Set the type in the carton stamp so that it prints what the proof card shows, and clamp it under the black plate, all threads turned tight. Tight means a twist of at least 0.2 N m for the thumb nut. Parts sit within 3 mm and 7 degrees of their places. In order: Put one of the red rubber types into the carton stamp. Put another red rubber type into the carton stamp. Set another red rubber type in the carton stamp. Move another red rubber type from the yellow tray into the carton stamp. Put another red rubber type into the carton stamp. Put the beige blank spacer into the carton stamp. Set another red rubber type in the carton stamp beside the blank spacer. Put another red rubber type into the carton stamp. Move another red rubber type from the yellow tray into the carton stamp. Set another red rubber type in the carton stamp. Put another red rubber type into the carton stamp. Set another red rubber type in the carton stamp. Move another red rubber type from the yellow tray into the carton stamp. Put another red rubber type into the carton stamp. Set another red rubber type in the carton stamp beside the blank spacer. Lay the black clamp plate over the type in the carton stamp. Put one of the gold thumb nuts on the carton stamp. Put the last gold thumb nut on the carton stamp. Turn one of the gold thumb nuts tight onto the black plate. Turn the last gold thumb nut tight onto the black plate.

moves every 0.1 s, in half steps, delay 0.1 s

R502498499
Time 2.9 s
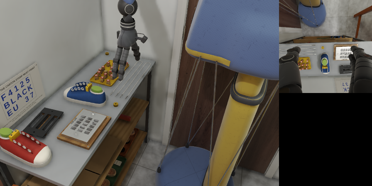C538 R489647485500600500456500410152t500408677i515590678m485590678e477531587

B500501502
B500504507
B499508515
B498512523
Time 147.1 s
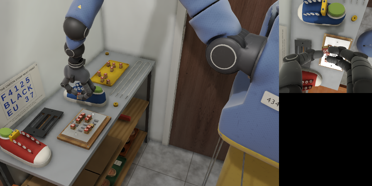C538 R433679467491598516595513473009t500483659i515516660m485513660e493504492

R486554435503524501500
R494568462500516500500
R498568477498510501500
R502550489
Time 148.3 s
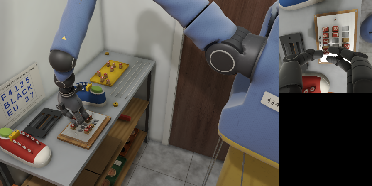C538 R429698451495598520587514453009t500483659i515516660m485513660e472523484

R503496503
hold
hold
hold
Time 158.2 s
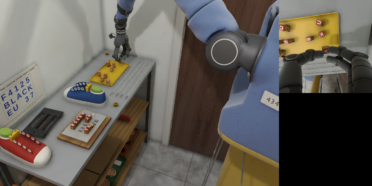C538 R473697592499600500553500585009t500484658i515517660m485513658e503524525

R481422411499528503500t500504499i500494498e535432463
R472434384497534503500t500503499i500495498m500500501
R469458368498538505500m500501501
R470482366500542504500t500502499i500496498
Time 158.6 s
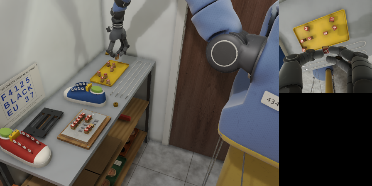C538 R468682572496600500570502571008t500484659i515517661m485512659e511507515

R469496364500542504500t500501499m500502500
R469496364500542506500i500497498
R471496363500542506500m500502501
R472496361500542504500
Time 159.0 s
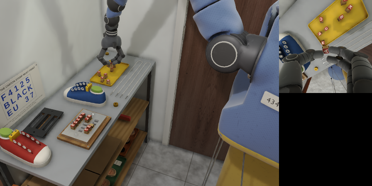C538 R461681544492600503589505546009t500483659i515516660m485514659e514498507

R471496363500540504500t500502499i500496498m500499500
R471496363502540506500
R471498363502542506500
R472498365501542504500
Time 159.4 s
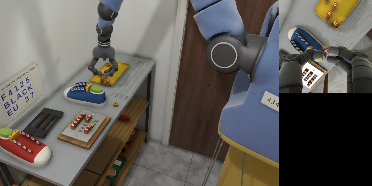C538 R454681515490599507598508517009t500483659i515516660m485514659e512495501

R472498365501540504500
R469496364503542503500
R472496365503542503500e446534487
R471496370503540503500i500497499e443542492
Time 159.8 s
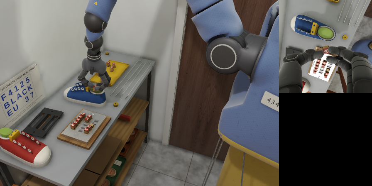C538 R447681486491599513599511487009t500483659i515516660m485513659e504496492

R473498380503536503500e436540473
R478502393503534503500
R483518410503528501500
R488538430503522501500
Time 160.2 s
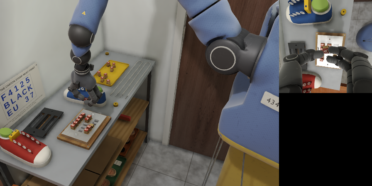C538 R441682462493598518591514462009t500483659i515516660m485513659e493502487

R492556456501514502500
R496564474500508500500m500501500e437566486
R499554487
R502536495
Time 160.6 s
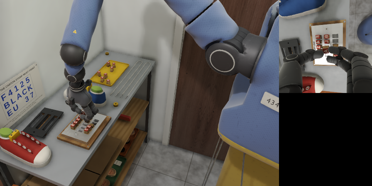C538 R439694453496598520587514453009t500483659i515516660m485514659e479514481

R504514499499500503500
Rm500499500
hold
hold
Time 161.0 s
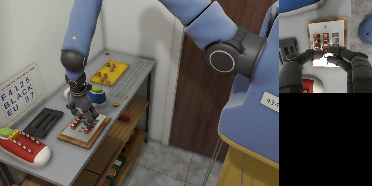C538 R439698452495598520587514453009t500483659i515516660m485514659e475518481

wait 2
R503498501
R503498503
Rm500501500
hold
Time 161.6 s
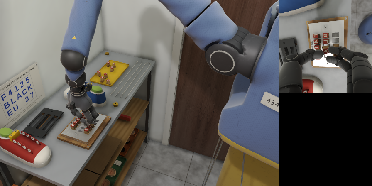C538 R439698453495598520587514453009t500483659i515516660m485513659e475518482

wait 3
Rm500499500
hold
hold
R503506501505508502500
R501516504508512503500
R501520502505508502500
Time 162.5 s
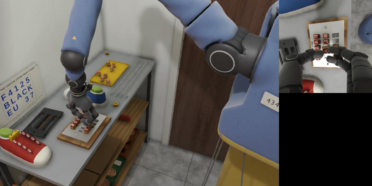C538 R439699453495598521586515452009t500483659i515516660m485513659e474519481

R502514499
R506510498501500502500m500501500
R507506497
R505506496
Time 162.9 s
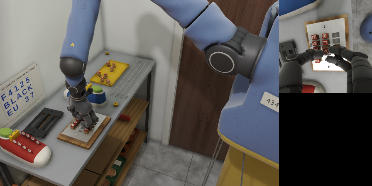C538 R439703453494597524584517449009t500483659i515516660m485513659e471523479

R503504497498500501500
R501504504489500498500
R501504508478500493500m500499500
R501504513472500494500t500503499i500496499
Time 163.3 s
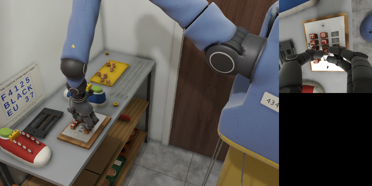C538 R439704453495598521584516448010t500483659i515516660m485514659e471524482

R501504513474500493500e526506561
R500502506483500496500i500496498
R502498499493500498500
Rt500502499i500497498
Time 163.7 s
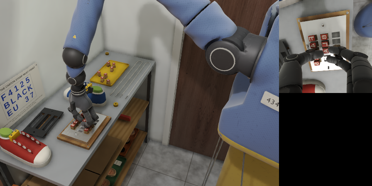C538 R439706454499600504585503447009t500483659i515516661m485513659e476524493

R503496501m500501500
hold
Rt500501499
hold
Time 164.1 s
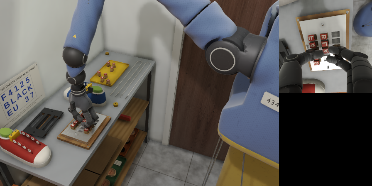C538 R439706454499600503585502447009t500483659i515516660m485514659e477524494

R503496501t500502499
hold
hold
hold
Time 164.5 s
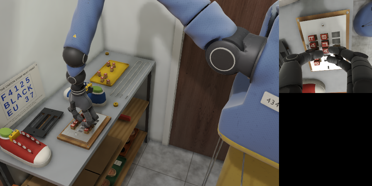C538 R439705454499600503585502447010t500483659i515516660m485514659e477524494

Rt500501499i500498499
Rt500500499i500499500
Rt500498500i500502500m500502500
Rt500497500i500503500m500503500
Ri500502500
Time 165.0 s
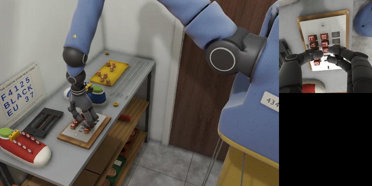C538 R439705454499600503585502447011t500482659i515517660m485515659e477524494

hold
R503488501m500501501
R503472503m500501501
R504450516500502500500
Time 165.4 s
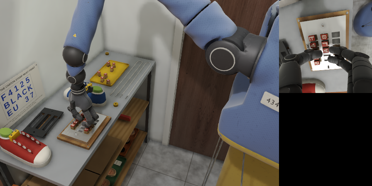C538 R439704454499600503585502447015t500480659i515518660m485517660e477523494

R504430537500506500500
R501420570500508500500e563438512
R501424603498512501500e570442520
R499444625497516499500
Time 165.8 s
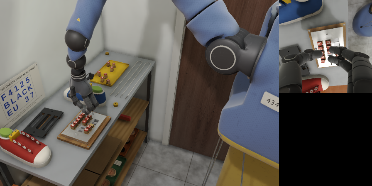C538 R439690465499600503582503443016t500480659i515518660m485518660e488512495

R499472636499516498500
R500492639499516498500
R500498639500516500500
R500496639500518500500e517510534
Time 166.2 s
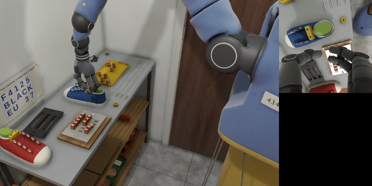C538 R439685494500600501575501434016t500480659i515518660m485518660e500505503

R501496637500518500500e512514532
R502496639501516502500e509520533
R502498639501516502500
R499498637500516500500
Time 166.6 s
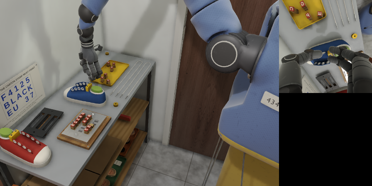C538 R439685523500600501566500425016t500480659i515518660m485518660e505507510

R501498635500516500500
R500502629501516502500
R502506615501516502500
R501522596500512500500
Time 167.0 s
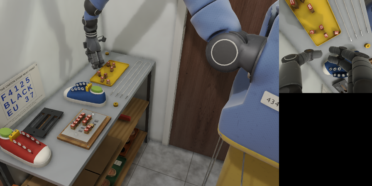C538 R439686551500600499557500418016t500480659i515518660m485518660e508512518

R501544575500510500500
R499562554
R500570534503504501500
R500560517
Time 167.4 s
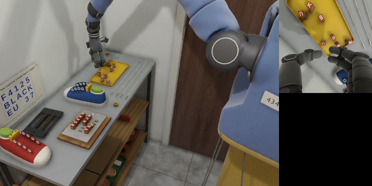C538 R439696567501600498551498414016t500480659i515518660m485518660e505522526

R501542504
R501520497
hold
hold
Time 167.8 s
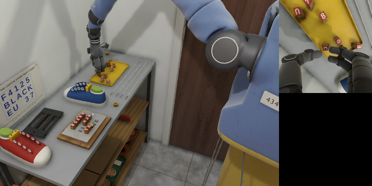C538 R438705568500600499551499414016t500480659i515518660m485518660e502530528

R502498499
hold
hold
hold
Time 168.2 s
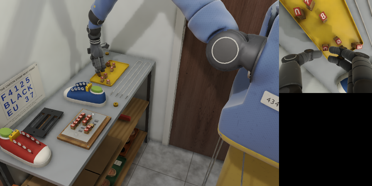C538 R439705568500600499551499414016t500480659i515518660m485518660e502530529

hold
hold
R501496497
R500496496
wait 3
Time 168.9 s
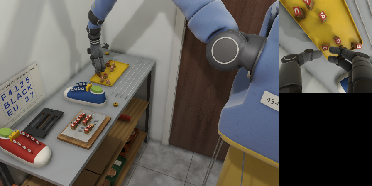C538 R438705568500600500551500414016t500480659i515518660m485518660e502530528

R499506498
R499516498
R500520500
R502516499
R502508499
